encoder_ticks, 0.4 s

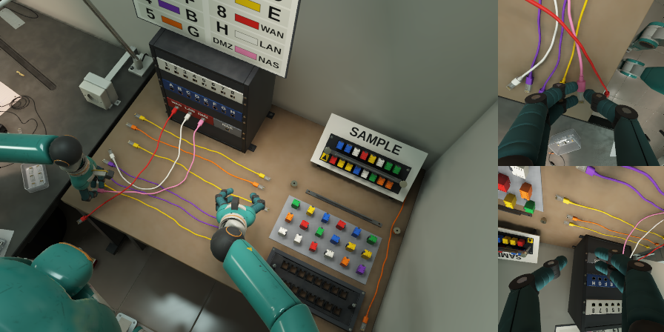R joints 91 85 -96 129 37 -42 -22, 505 -231 190, 69 22 -69, -39 91 -10, 41, tips 0 -30 146, 12 28 147, -12 29 147. L joints 54 50 -50 118 67 -100 89, 373 170 69, 0 1 -100, -95 -32 0, 7, tips 0 12 146, 12 -12 147, -12 -11 147. Torso joints 480. Base. Camera 158 -394 1171, 40 17 -90, 46 -89 3
3081,3010,954,3514,2467,1571,1803,41,0,-30,146,12,28,147,-12,29,147,2657,2618,1483,3394,2810,909,3057,7,0,12,146,12,-12,147,-12,-11,147,480,0,0,2048

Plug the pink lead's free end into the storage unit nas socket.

2959,2931,993,3540,2107,1568,1829,41,0,-30,146,12,29,147,-12,29,147,2832,2561,1421,3262,2900,912,2767,0,0,2,141,12,-3,144,-12,-3,143,480,0,0,2048
